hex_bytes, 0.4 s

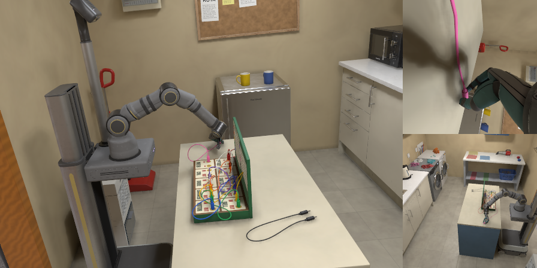R 32 746 1730, 46 71 54, -75 -1 66, 8, tips 12 24 104, 13 53 105, 6 36 62. Base. Camera 756, -3 37 93, 100 9 0

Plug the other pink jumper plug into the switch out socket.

800800800800800800FFF80783A8028097B6805800800800800800800
